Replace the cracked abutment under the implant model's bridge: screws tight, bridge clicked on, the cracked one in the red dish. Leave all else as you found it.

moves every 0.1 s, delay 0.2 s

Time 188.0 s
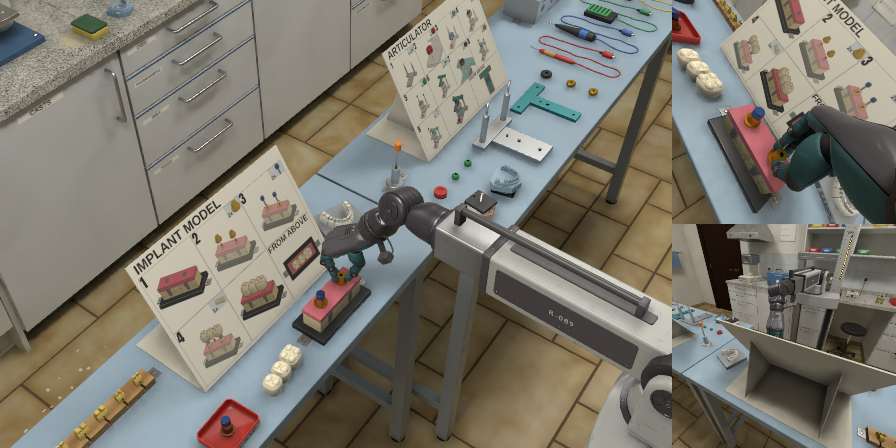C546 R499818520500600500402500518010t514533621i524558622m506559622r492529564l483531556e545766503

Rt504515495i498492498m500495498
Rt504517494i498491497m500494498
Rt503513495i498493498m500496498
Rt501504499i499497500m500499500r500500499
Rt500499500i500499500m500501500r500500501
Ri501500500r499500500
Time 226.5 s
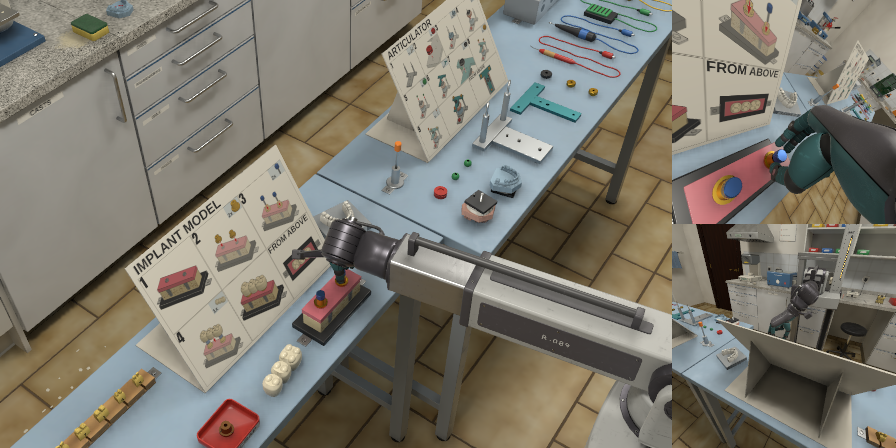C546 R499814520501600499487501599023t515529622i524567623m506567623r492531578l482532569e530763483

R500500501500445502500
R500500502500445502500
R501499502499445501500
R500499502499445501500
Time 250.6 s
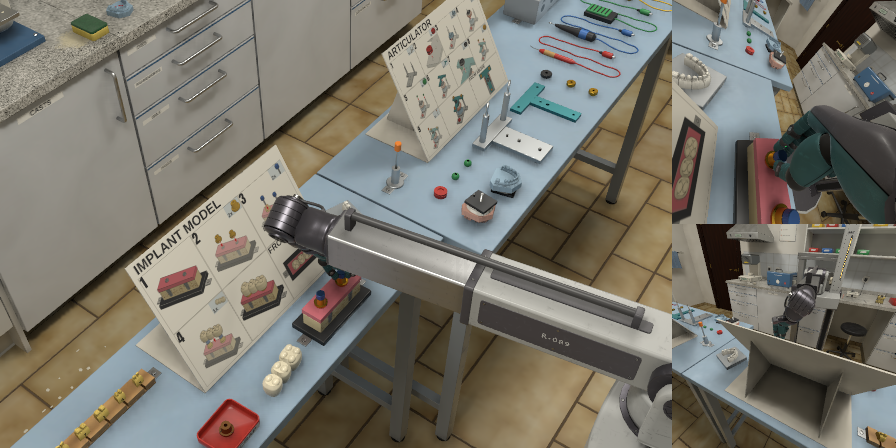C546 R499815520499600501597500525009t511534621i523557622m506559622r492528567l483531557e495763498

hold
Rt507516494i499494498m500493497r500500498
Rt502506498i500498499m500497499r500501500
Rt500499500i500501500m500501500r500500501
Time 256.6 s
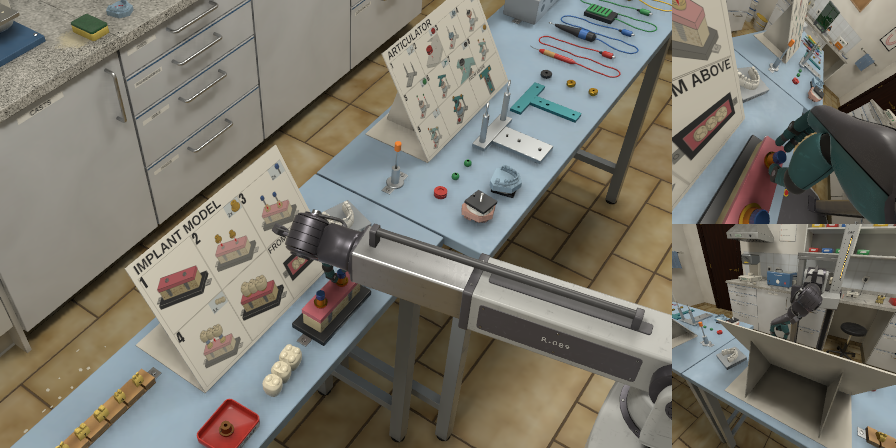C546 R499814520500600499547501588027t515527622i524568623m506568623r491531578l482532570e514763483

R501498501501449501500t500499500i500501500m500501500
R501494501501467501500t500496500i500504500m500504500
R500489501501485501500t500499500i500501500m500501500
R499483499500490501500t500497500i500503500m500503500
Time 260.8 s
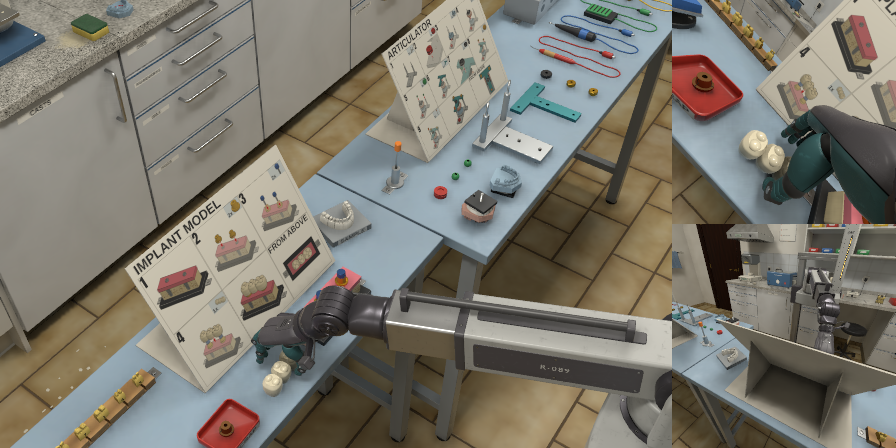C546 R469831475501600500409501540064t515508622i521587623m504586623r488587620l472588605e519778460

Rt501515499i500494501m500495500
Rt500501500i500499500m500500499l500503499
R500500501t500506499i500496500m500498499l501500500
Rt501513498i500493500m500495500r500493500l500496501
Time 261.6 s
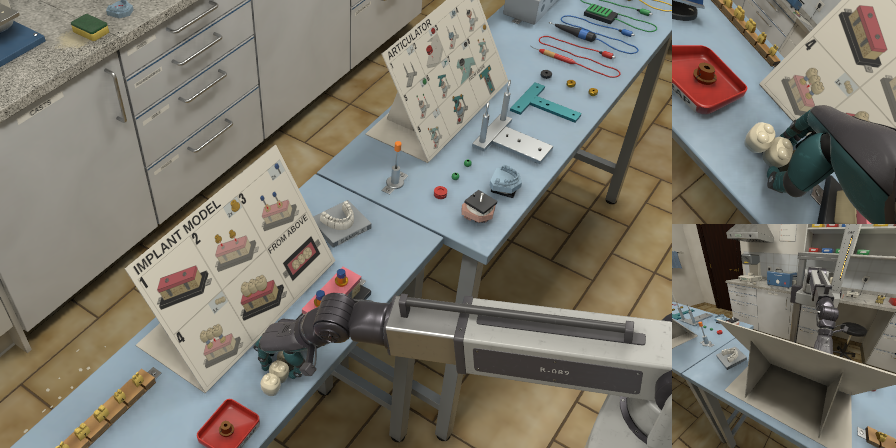C546 R469834475500600500409500540046t516519622i521581623m504580623r488582620l472588604e519780460

Ri500492500r500489500l500491502
Ri500491500m500494500r500489500l501490502
Ri500493500m500495500r500495500l501490502
Ri500492500r500497500l500492501
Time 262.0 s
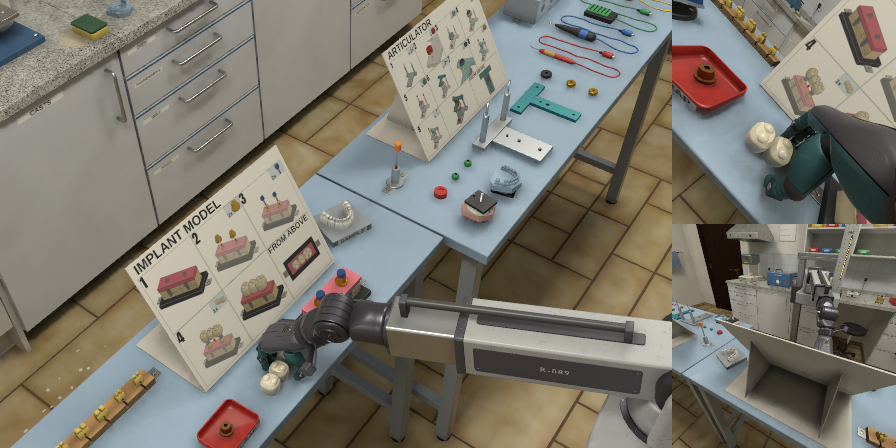C546 R469834475500600500409500540046t515512622i521575623m504570623r488571620l472581606e519780460

Rt500513499i500492499m500497499l500492500
Rt502528494i500486496m500493497
Rt503537488i499481494m500490496r500495500l500493500
Ri499481494
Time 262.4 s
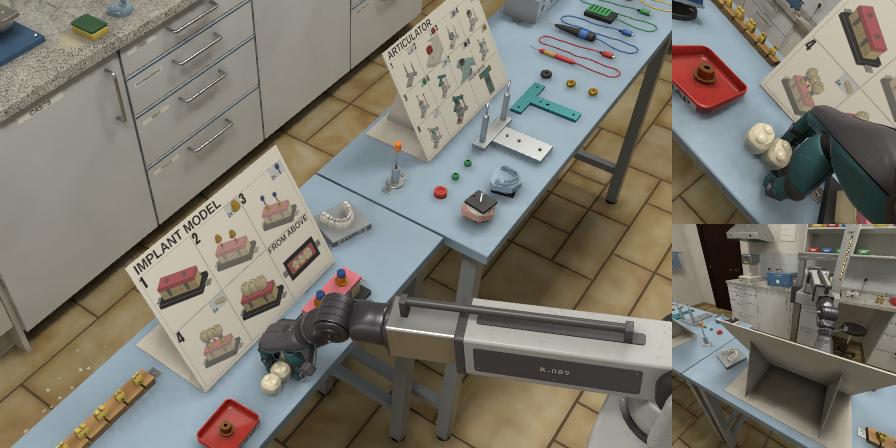C546 R469834475500600500409500540033t515518622i521565623m504565623r488567620l472570608e519780460

Rt503533487i499477493m501486495r500493498l500495500
Ri500476493r500492497l500495500
hold
Rt501534487m500488496r501496499
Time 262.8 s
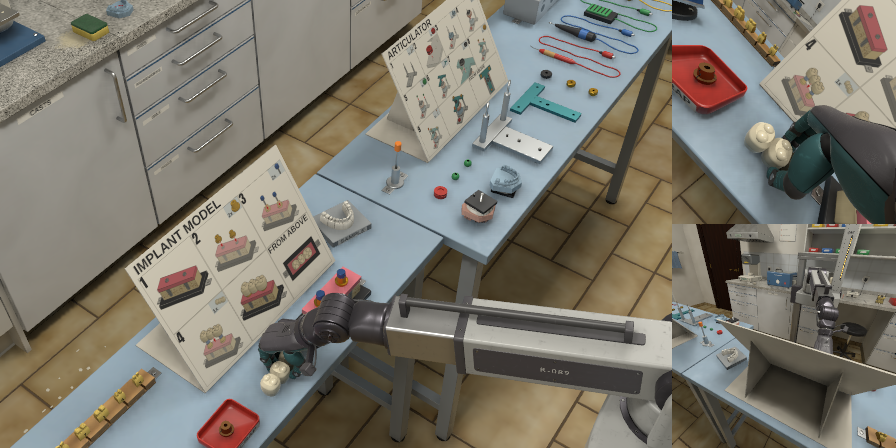C546 R469834475500600500409500540029t517521621i520566623m504564622r487564620l472563608e519780460

hold
Rt500533487i499479493m500490496
R500498501t500529490i499483495m501491496r500497499
R500493501t499526492i499485496m501492497
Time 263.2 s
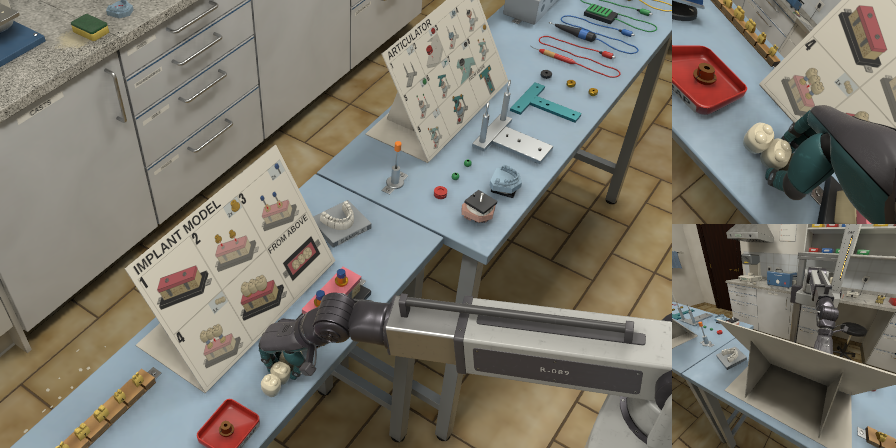C546 R469834475500600500409500540029t517520622i521565623m504563623r488563620l472560608e519779460

R500485501t499524493
R500476501t499523493m500492497
R500465501500502500500t499522493i500486496r500498499
R500457501500503500500t499522494
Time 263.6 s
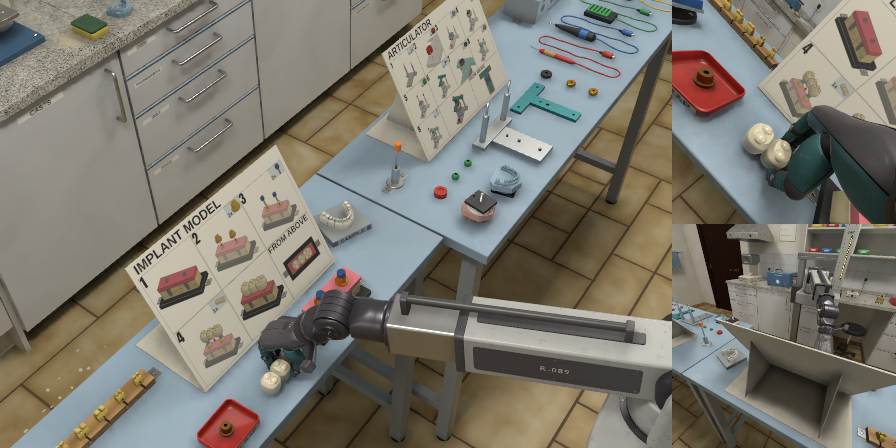C546 R469830475500600500409500540030t516519622i520565623m504563623r488564620l472560608e519774460

R504455506500503500500t500527492i500484496r500497499
R509458516500504499500t502533488i499481494m501490496
R516469527499504499500t502536487i499480494m501489496
R522485537499503500500t502535487
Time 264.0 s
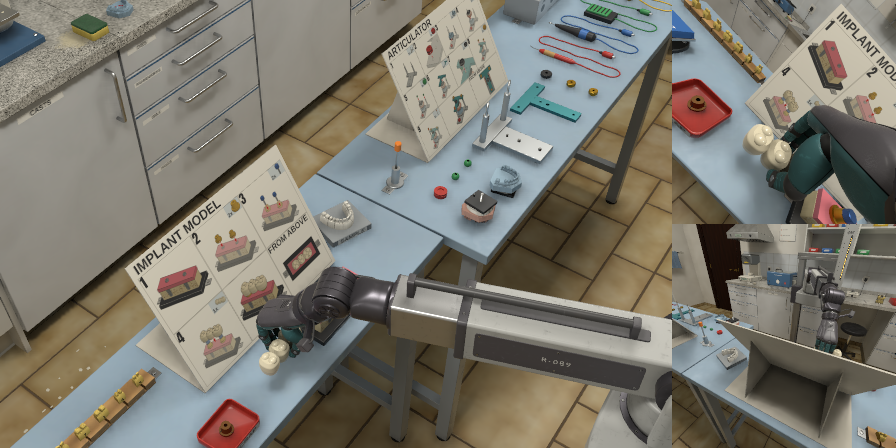C546 R470811476500600500410500544030t515519622i521564623m504563623r487564619l472560608e521759461

R526497543500503500500t502534488
R527500545500503500500t501532489i500481494m500490496
R526500544500503500500t501528490i500483495m500491496
R526500544501504500500t500525492i500486496m500492497r500498499
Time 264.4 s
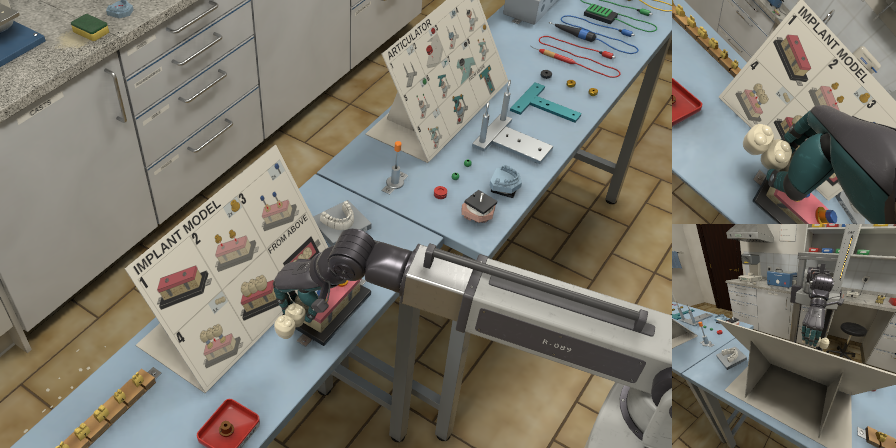C546 R480805492500600500413500549029t515519622i520564623m504563623r487564619l472560608e530756475

R524500540t500523493m501493497
R520500533500503499500t500522494i500487497
R513502523r500499500
R507506513t501526492i500485496m500492497
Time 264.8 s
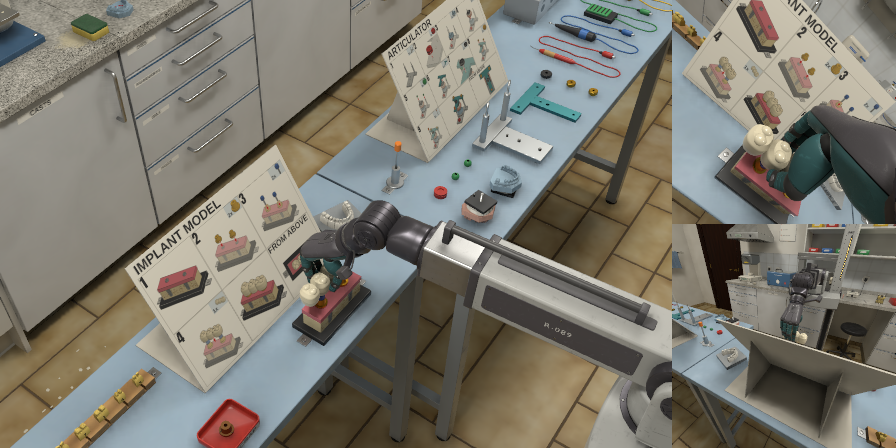C546 R491805510499600500415500553030t515519622i520564623m504563623r487564619l472560608e538756487

R503506505t501527492m500491497
Rt501529491i500484495r501497499
Rt502531490i500483495m501490496l500499500
R499500501
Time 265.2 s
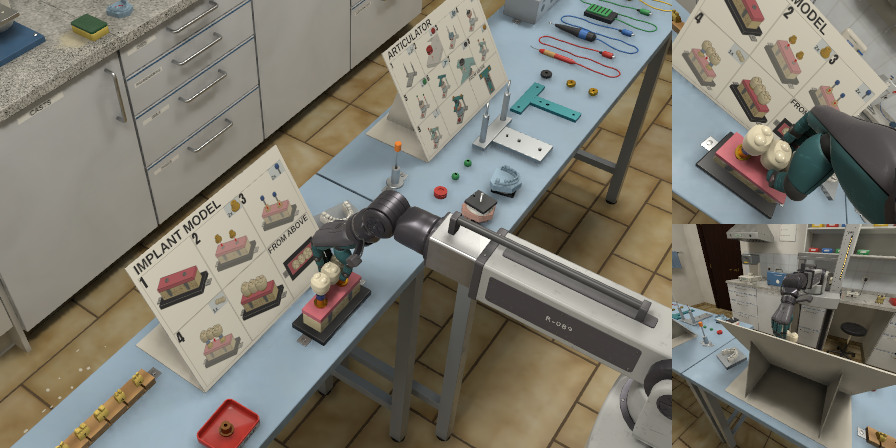C546 R493807515500600500416500554030t515519622i521564623m504563623r487565619l472560608e539757490

Rt502532489i499482495
hold
hold
R499503501t502530490i499483495
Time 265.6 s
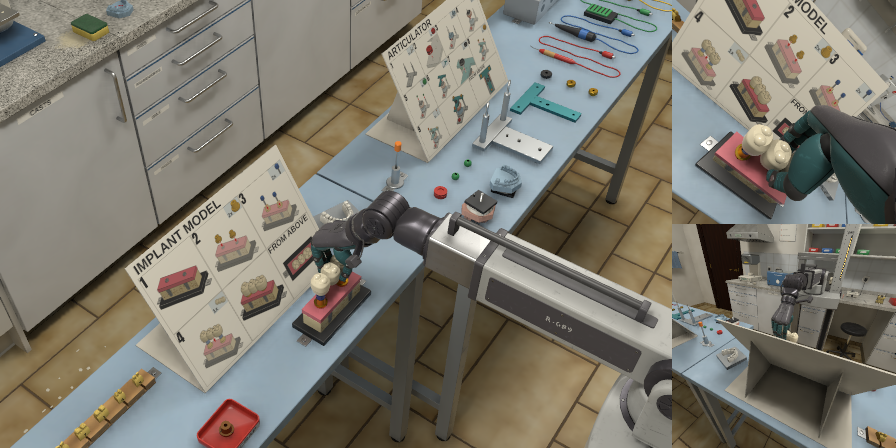C546 R493807515500600500416500554029t515519622i521564623m504563623r488564619l472560608e539757490

R499507501t501528491i499484495m500491496r500498500
R499508501t501527492i499485496m500492497r500499500
R499507501t501526492i500486496
R500506501i500486496r500498499
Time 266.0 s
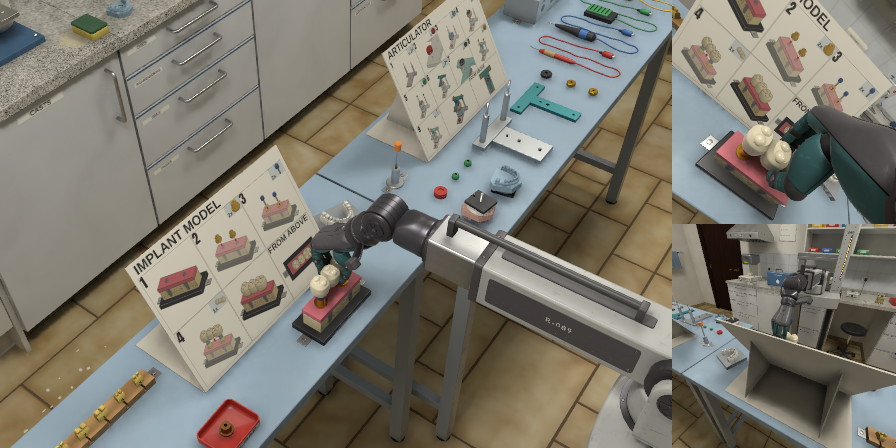C546 R493810515500600500416500554030t515519622i521564623m504563623r488564620l472560608e539759490

R500506501
hold
Rt501528492i499485496l501500500
Rt502528491m500491496r500499500
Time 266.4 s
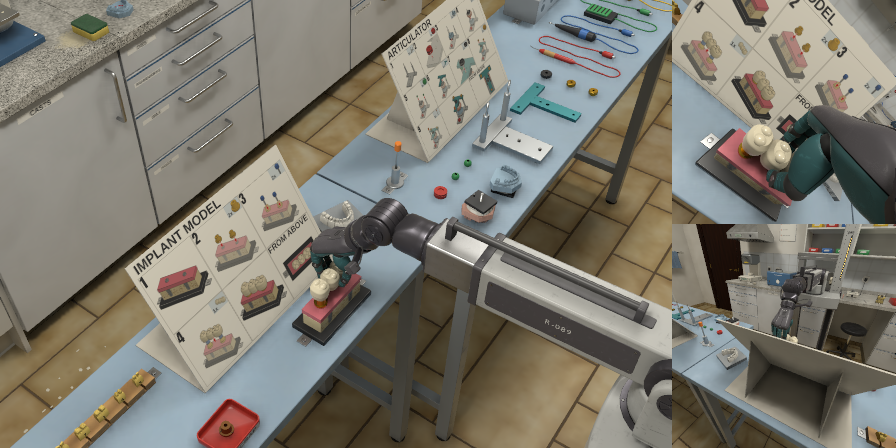C546 R493812515500600500416500554030t515519622i521564623m504563623r488564619l472560608e539761490

Ri499484495
Rl500499500
Rr500498499
Rt502530490i500483495r500497499
Rt502533489i500482495m501490496
R500500500500499500500t502534488i499481494r500498500
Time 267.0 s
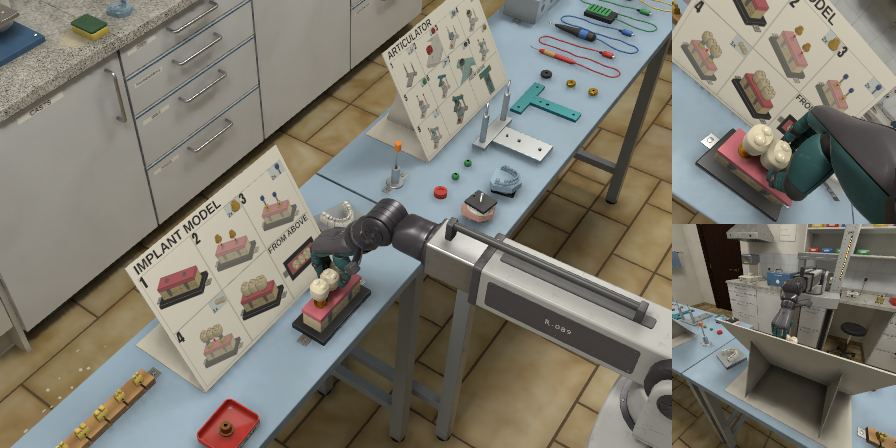C546 R493812515500600500416500554029t515519622i521564623m503563622r488564619l472560608e539761490

R501502500t502533488
R501504500500499500500t502532489i499482495l499500500
R500506500t502530490i500483495
R500507501
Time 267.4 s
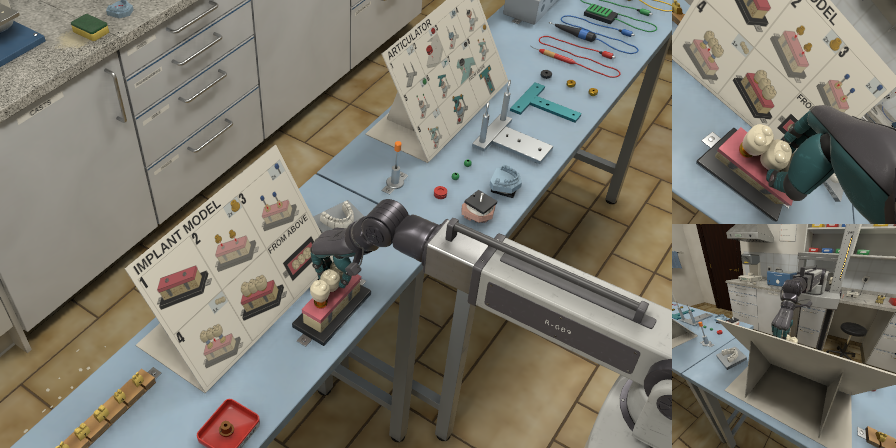C546 R493813515500600500415500553029t515519622i520564623m504563623r488564620l472560608e539762490

R500507501t502527492i500484496m501491497
R500507501t501526492i500486496l501500500
R500506501t501525493m500492497
R500506501t501523494i499487497m500492497
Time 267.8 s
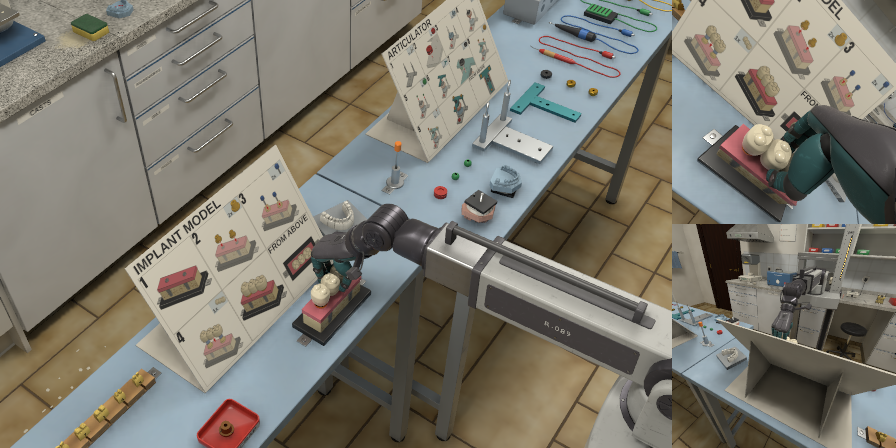C546 R493816515500600500415500553030t515519622i521564623m504563623r488564620l472561608e539765490

R500506500t501522494l500499500
R500508500t501524493i499486496
R500510501
R500512501t503528492i500485496r500496499
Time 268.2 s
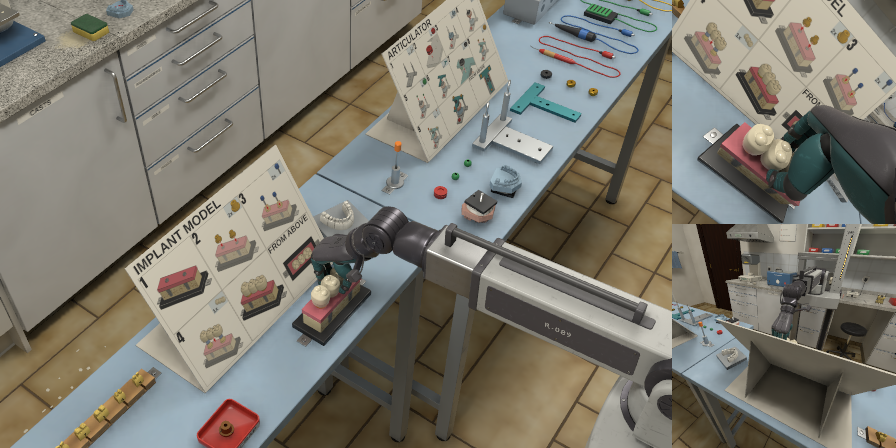C546 R493817515500600500415500553030t515519621i521564623m504563623r488564620l472561608e539766490

Rt503534488i499481494m501490496r500495498
Rt504535487
R500507500t504536487i499480494
R500503500
R500499500500500500500
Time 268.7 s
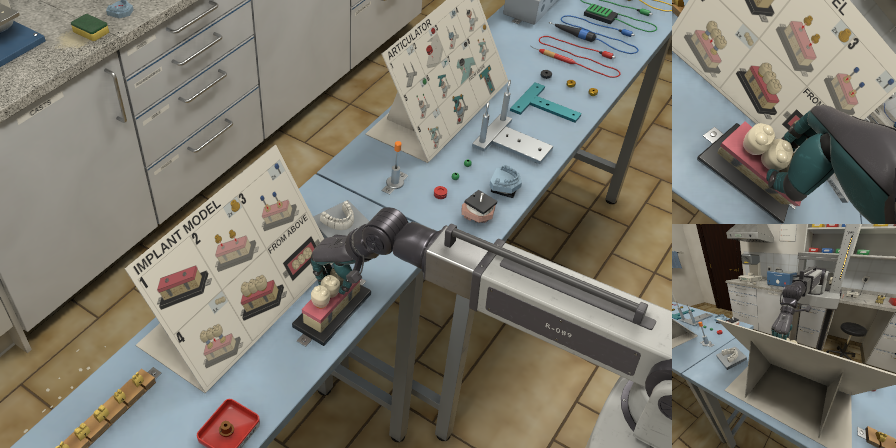C546 R493818515500600500415500552029t515519621i520564623m504563623r488564619l472560608e539766490

R500497500t503534488i500481494r500496499
R500496500t503531489i500482494m500490496r500497499
Rt502527492i500484496m500491497
Rt502524493i500486496m500492497
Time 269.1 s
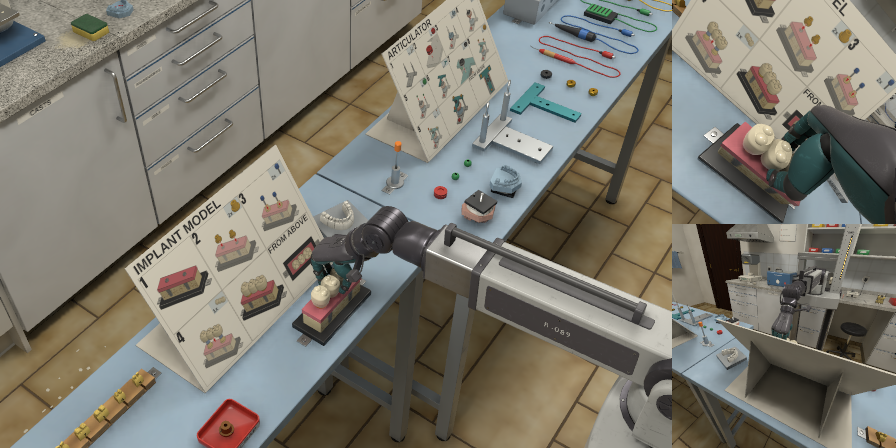C546 R493817515500600500415500552029t515520622i520564623m504563623r487564619l472560608e539765490

Rt502523494i500487497
Rt502519495i500489497m501493497r500498500
R500499501t501518496m501494498
R500500501t501514497i500492498m500495498l500501500
R500500500t500505499i500498499m500498499r500499500l500501500
Rt500501500i500501500m499500500r500500499
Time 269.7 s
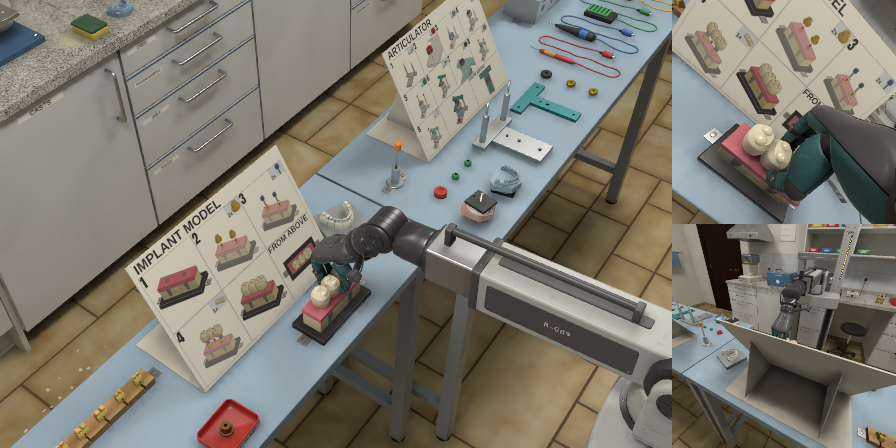C546 R493817515500600500415500552030t515518622i521564623m504563623r487564620l472561608e539765490

Rt500499500m500501500r500501499
Ri500501500m500501500r500501500l500501500
Rt500499500m500501500r500502500l500502500
Rt500497500i500503500m500503500r500503500l500504500
Rt500496500i500508500m500508500r500509500l501507500
Rt500495500i500511500m500513499r500511500l500512500
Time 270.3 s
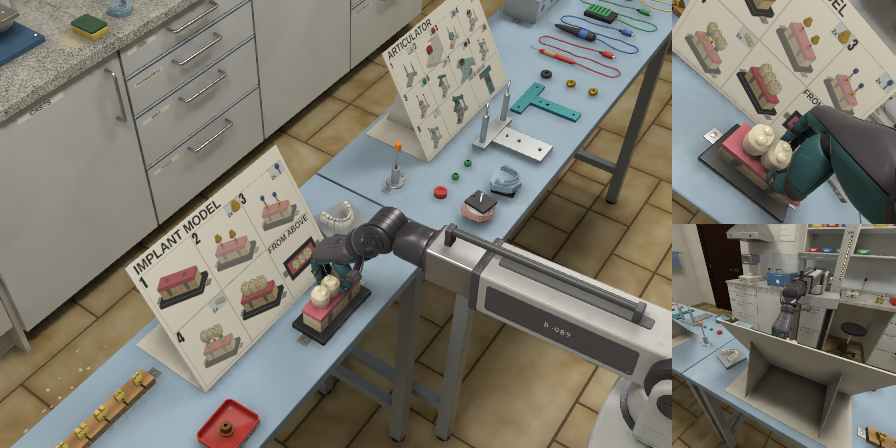C546 R493817515500600500415500552035t515516622i521567623m504566623r487567619l472563608e539765490

Rt500494500i500512500m500513499r500512500l500513499
Rt500496500i500509500m500510500r500509500l500512498
Rt500499500l500510498
R500499501t500502500
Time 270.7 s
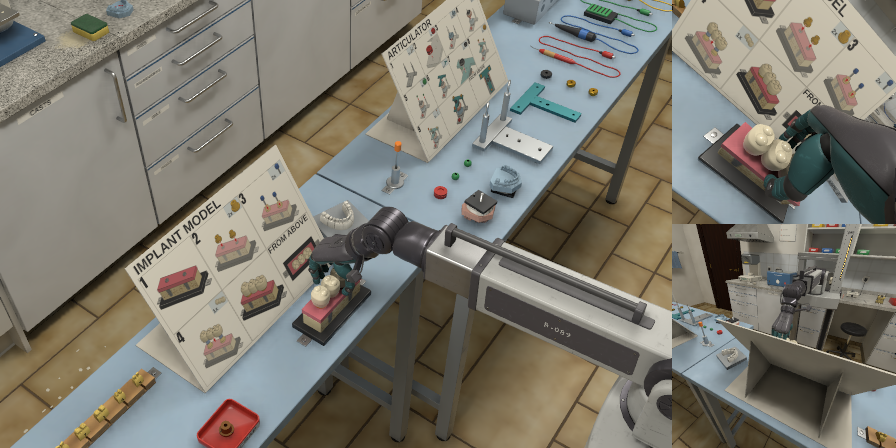C546 R493817515500600500415500552055t515510622i521580623m503580623r487580619l473577607e539765490

R500495501t500503500
R500489501500501500500
R500479501500502500500
R501469500500502500500
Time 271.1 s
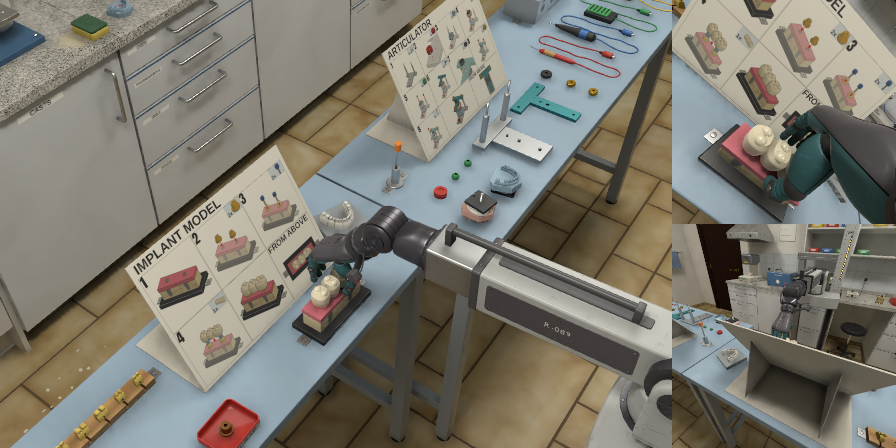C546 R493815515500600500415500553057t515511622i521583623m503583623r487583619l473584606e539763490

R505460496500503500500
R511457492500504500500
R516463489499503500500
R518473487499502500500
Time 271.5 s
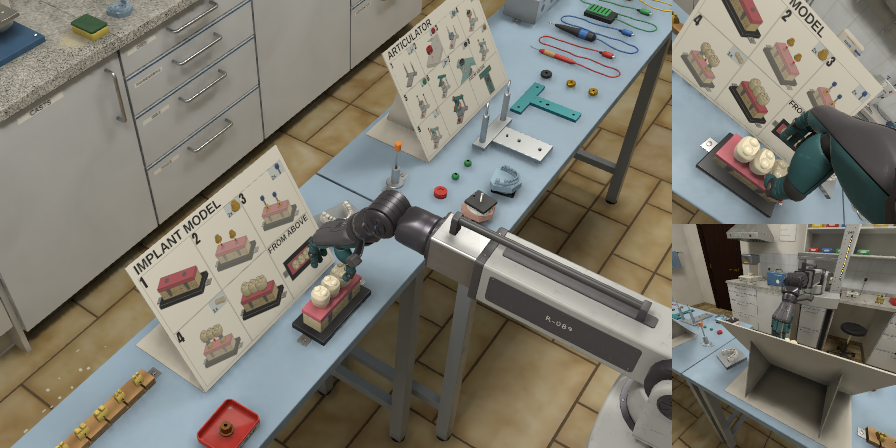C546 R495801513500600500417500556056t515512622i521583623m503583623r487583619l473584606e541750487

R515483489500502500500
R509490494
R503496498
hold
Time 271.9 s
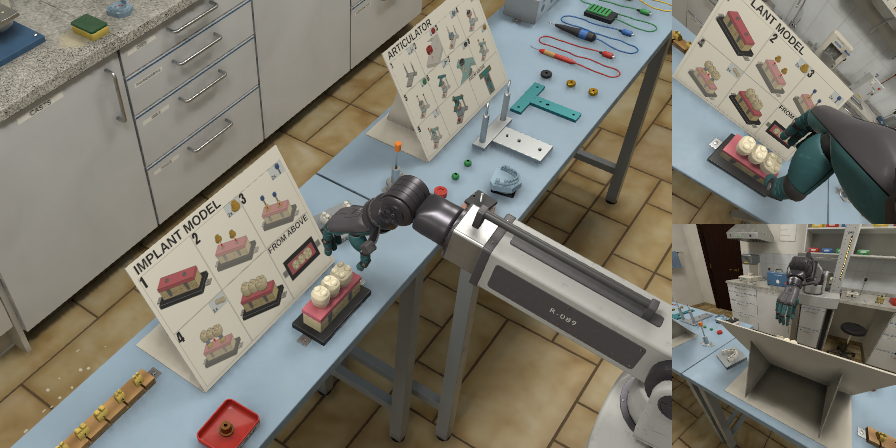C546 R502790508499600500419499559056t515512622i521583623m503583623r487583619l473584606e547743482

hold
hold
hold
hold
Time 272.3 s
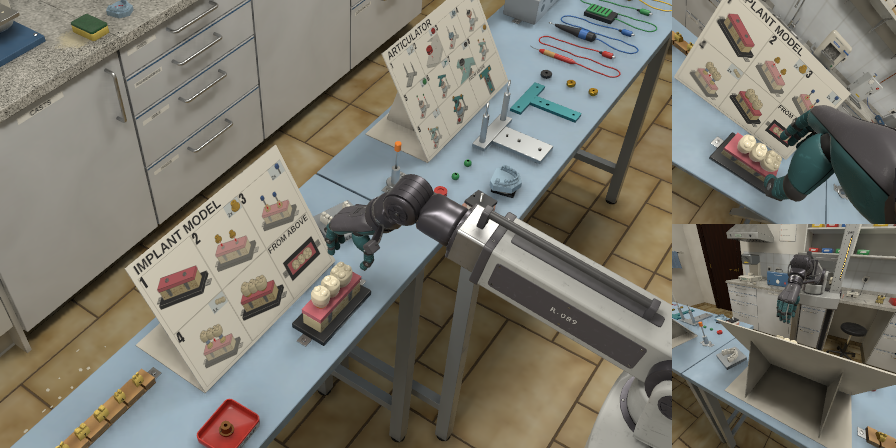C546 R502789508500600500419500559056t515512622i521583623m503583623r487583619l473584606e547743481

hold
hold
hold
hold
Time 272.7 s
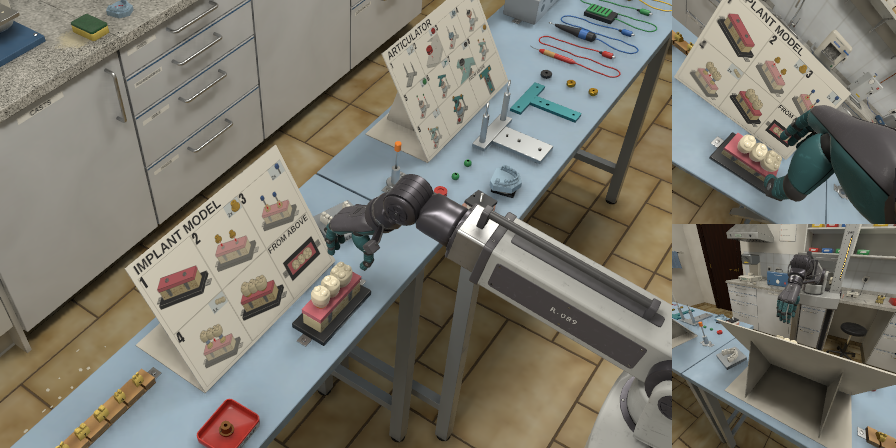C546 R502789508500600500419500559056t515512622i521583623m503583623r487583619l473584606e547743481

hold
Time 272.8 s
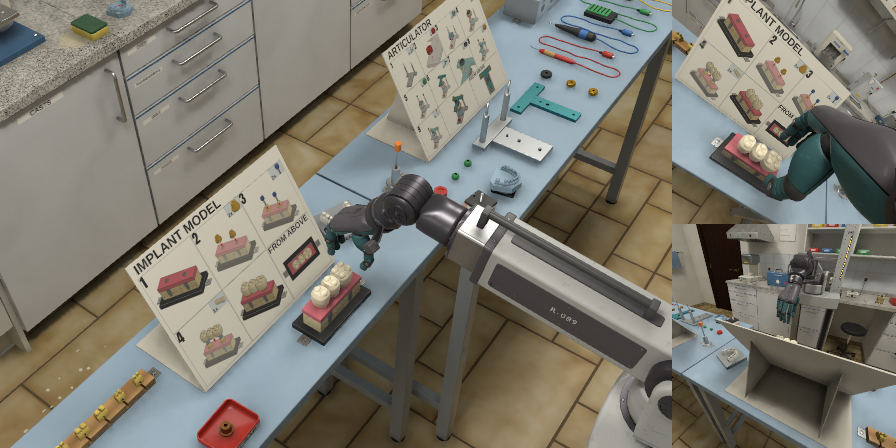C546 R502789508500600500419500559056t515512622i521583623m503583623r487583619l473584606e547743481

R500500501
done
